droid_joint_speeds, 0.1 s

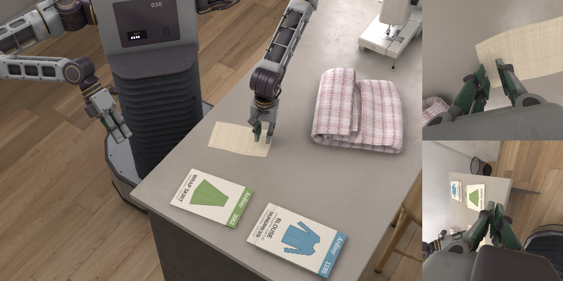R joints 80 68 -76 135 -115 58 -53, 526 -129 148, 58 40 -71, -57 -41 -71, 4. L joints -42 127 31 111 111 -65 14, 519 317 44, -1 0 -100, -43 -90 0, 25. Torso joints 154. Camera 1659 25 1352, -66 7 -75, 16 99 -5

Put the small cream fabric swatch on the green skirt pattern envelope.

[0.00, 0.00, 0.00, -0.01, 0.00, 0.00, 0.00, 0.94, -0.03, 0.02, -0.01, -0.02, 0.00, 0.03, -0.01, 0.78, 0.000]
